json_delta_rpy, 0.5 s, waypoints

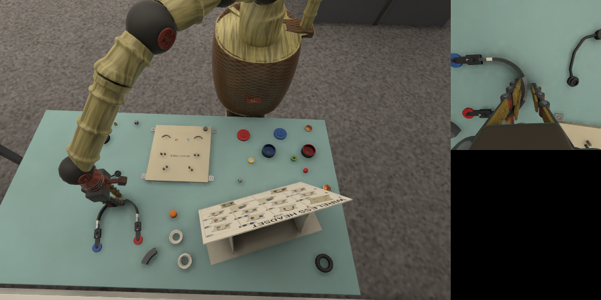R 618 -516 22, 1 0 -100, -98 -20 -1, 23. Base. Camera 851 -122 887, -47 1 -88, -3 100 2

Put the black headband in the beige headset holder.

{"arm": {"position": {"x": 0.3, "y": 0.1, "z": -0.2}, "rotation": {"roll": -0.3, "pitch": 0.4, "yaw": -0.3}, "grip": 0.00}, "base": {"forward": 0.5, "left": 0.1, "turn_left": 0.0}}
